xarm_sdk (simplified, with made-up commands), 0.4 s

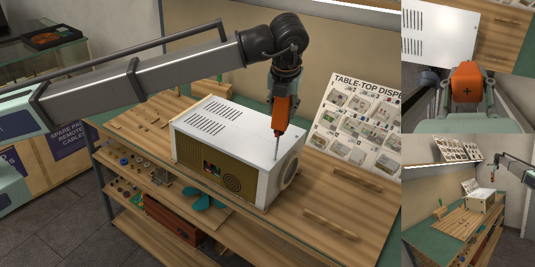R 652 -627 363, 26 6 -96, 22 -98 0, 41. Base. Camera -33 -926 829, 61 52 -60, 63 -77 -2
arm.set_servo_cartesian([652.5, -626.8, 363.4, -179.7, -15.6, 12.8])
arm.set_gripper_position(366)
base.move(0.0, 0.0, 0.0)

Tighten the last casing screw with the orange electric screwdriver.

arm.set_servo_cartesian([652.2, -627.4, 360.6, -180.0, -15.2, 12.8])
arm.set_gripper_position(279)
base.move(0.1, 0.0, 0.0)
